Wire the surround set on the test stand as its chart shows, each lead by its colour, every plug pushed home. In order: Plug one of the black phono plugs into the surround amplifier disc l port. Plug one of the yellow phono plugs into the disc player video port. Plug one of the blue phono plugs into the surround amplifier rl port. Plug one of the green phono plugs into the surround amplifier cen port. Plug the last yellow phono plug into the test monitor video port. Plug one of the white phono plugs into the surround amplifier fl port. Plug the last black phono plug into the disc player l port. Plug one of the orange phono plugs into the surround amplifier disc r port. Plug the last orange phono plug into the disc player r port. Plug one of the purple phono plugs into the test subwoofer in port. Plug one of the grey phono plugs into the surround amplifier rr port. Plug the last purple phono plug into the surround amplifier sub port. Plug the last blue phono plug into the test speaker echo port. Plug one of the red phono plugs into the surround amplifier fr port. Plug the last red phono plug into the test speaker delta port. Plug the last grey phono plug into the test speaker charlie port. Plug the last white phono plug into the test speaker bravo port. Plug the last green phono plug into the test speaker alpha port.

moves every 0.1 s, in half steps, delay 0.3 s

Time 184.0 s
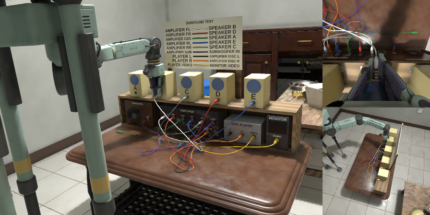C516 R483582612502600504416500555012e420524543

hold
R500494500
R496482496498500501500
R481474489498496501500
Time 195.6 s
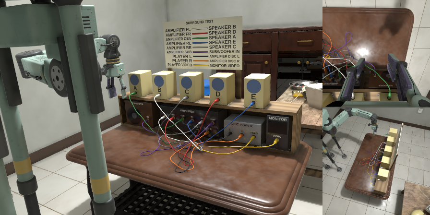C516 R437574588502600504416500555060e373524521

hold
hold
hold
hold
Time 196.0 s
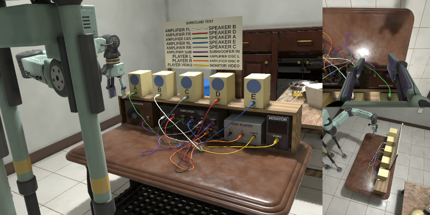C516 R437574588502600504416500555060e373524521

hold
hold
hold
hold
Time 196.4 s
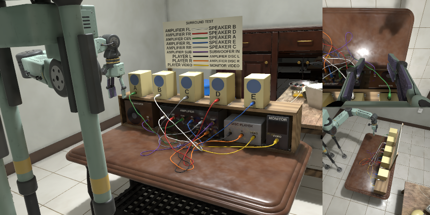C516 R437574588502600504416500555060e373524521

done
